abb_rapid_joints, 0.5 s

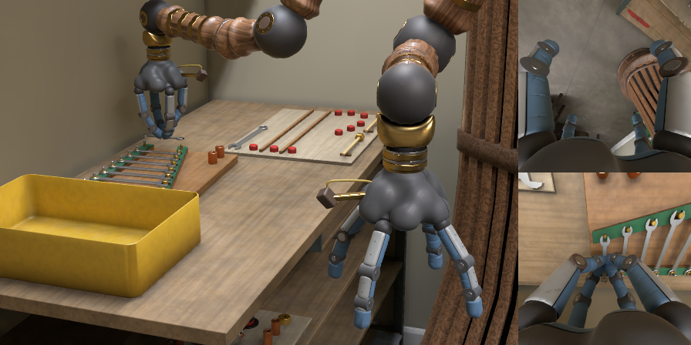R joints 9 31 67 82 -28 -95 -76, 436 -715 82, 0 1 -100, 100 0 0, 2, tips 0 -10 179, 12 1 180, 1 11 180, -12 -1 180. L joints -70 37 113 114 -33 -96 64, 477 328 105, 0 0 -100, 44 -90 0, 195, tips 0 110 179, 110 0 179, 0 -110 179, -110 0 179. Torso joints 590. Base. Camera 1157 1236 653, -43 -85 -32, -89 46 -2
T_ROB_R: MoveAbsJ [9.3,30.6,67.3,82.3,-27.8,-94.9,-75.5], vmax, fine, tool0;
T_ROB_R: g_MoveTo 2.1;
T_ROB_R: Set_thumb [0.0,-10.4,179.1];
T_ROB_R: Set_index [11.9,0.7,180.2];
T_ROB_R: Set_middle [0.7,11.3,179.9];
T_ROB_R: Set_ring [-12.1,-1.2,179.7];
T_ROB_L: MoveAbsJ [-69.7,36.6,113.2,113.6,-33.3,-96.4,63.7], vmax, fine, tool0;
T_ROB_L: g_MoveTo 195.4;
T_ROB_L: Set_thumb [0.0,109.7,178.8];
T_ROB_L: Set_index [109.8,0.0,178.8];
T_ROB_L: Set_middle [0.0,-109.8,178.8];
T_ROB_L: Set_ring [-109.8,0.0,178.8];
Set_torso [589.8];
Set_base [0.0,0.0,0.0];

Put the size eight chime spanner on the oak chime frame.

T_ROB_R: MoveAbsJ [10.3,30.2,66.5,79.2,-27.7,-92.7,-75.9], vmax, fine, tool0;
T_ROB_R: g_MoveTo 0.0;
T_ROB_R: Set_thumb [0.0,-0.5,173.4];
T_ROB_R: Set_index [-4.7,0.5,170.3];
T_ROB_R: Set_middle [0.4,-5.2,170.3];
T_ROB_R: Set_ring [3.7,-0.3,170.1];
Set_base [0.0,-0.1,0.0];
